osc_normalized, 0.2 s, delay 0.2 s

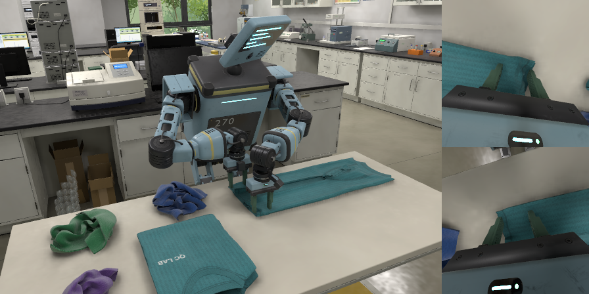R 334 -90 821, 1 1 -100, 0 100 1, 52. L 545 -90 822, 0 0 -100, 0 -100 0, 52. Base. Camera 1528 -634 1516, -86 34 -37, 38 93 -3

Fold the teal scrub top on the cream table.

[0.001, 0.000, -0.008, 0.000, 0.000, 0.000, 0.05, 0.001, -0.001, -0.006, 0.000, 0.000, 0.000, 0.05, 0.000, 0.000, 0.000]
